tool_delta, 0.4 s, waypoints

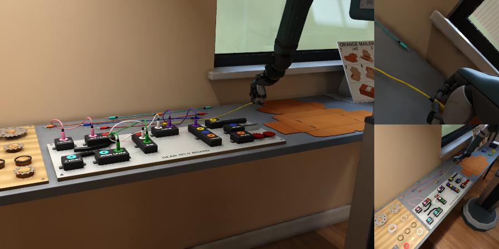R 288 390 1492, -2 100 7, -33 -7 94, 0, tips 17 37 105, 19 55 108, 7 44 63. Base. Camera 426, 1 31 95, 100 -2 0

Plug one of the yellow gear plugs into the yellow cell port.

R430509480499501515500t503517490i503484489m500501499 B500500500
